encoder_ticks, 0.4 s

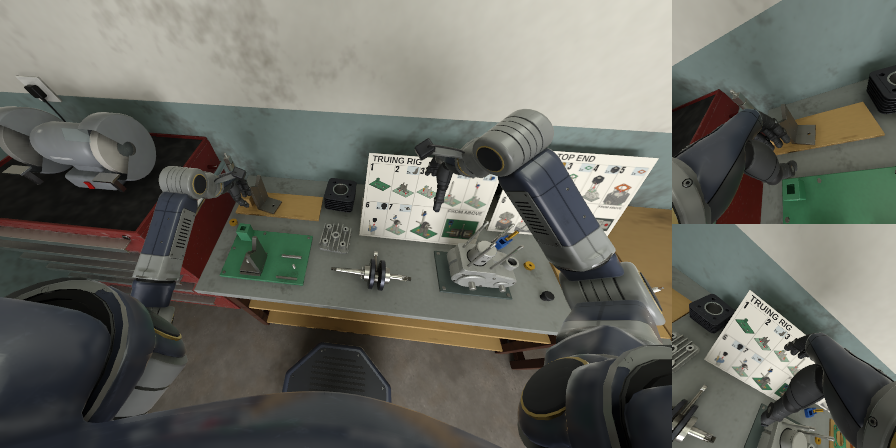R joints 45 66 -61 109 44 -98 43, 509 -186 328, 0 0 -100, 100 0 0, 96, tips 15 -12 123, 21 106 124, 4 106 125, -13 107 122, -28 104 102. L joints 67 39 -60 93 35 -71 21, 543 345 186, 8 -20 -98, -96 -27 -3, 29, tips 15 -25 125, 21 -68 126, 4 -69 125, -13 -70 122, -27 -71 109. Torso joints 658. Base. Camera 105 8 728, 56 6 -82, 11 -99 0
2554,2799,1350,3288,2551,936,2534,96,15,-12,123,21,106,124,4,106,125,-13,107,122,-28,104,102,2807,2497,1367,3107,2446,1242,2283,29,15,-25,125,21,-68,126,4,-69,125,-13,-70,122,-27,-71,109,658,0,0,2048

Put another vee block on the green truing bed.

2555,2800,1350,3289,2551,936,2534,96,15,-12,123,21,106,124,4,106,125,-13,107,122,-28,104,102,2736,2486,1397,3097,2288,1228,2515,29,15,-25,125,21,-68,126,4,-69,125,-13,-70,122,-27,-71,109,658,0,0,2048
